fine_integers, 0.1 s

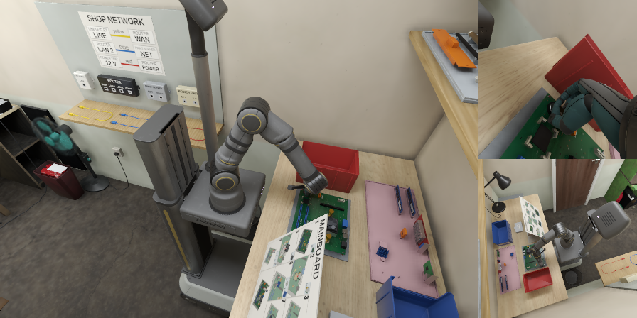R 359 141 25, 0 1 -100, 1 100 1, 0, tips 15 34 90, 16 42 90, 5 37 60. Base. Camera 313 -545 839, -25 68 -69, 95 32 -3
35907,14072,2457,109,31398,91,0,1461,3360,8951,1627,4185,9024,547,3687,6026,0,0,0

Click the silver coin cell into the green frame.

35870,14015,1568,117,31406,60,0,1565,4139,8562,1797,3449,8647,547,3686,5739,0,-1,-1
